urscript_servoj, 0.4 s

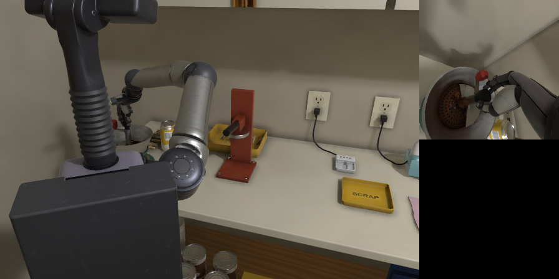R joints 130 27 45 83 -64 -41 22, 609 -72 186, -1 -1 -100, 93 37 -1, 24, tips 13 21 104, 20 58 105, 5 58 105, -8 35 48. Torso joints 745. Base. Camera -572 -48 671, 86 -25 -44, -28 -96 -2
servoj([2.2758, 0.4696, 0.7901, 1.4461, -1.1237, -0.7144, 0.3883])
rq_move(178)
set_thumb([0.013, 0.021, 0.104])
set_index([0.020, 0.058, 0.105])
set_middle([0.005, 0.058, 0.105])
set_ring([-0.008, 0.035, 0.048])
set_torso([0.745])
set_base([0.000, 0.000, 0.0000])

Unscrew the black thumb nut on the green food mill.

servoj([1.8867, 0.4705, 1.2621, 0.9199, -0.7236, -1.2359, -1.0005])
rq_move(225)
set_thumb([0.015, 0.041, 0.098])
set_index([0.019, 0.049, 0.103])
set_middle([0.005, 0.049, 0.102])
set_base([0.000, 0.000, 0.0003])
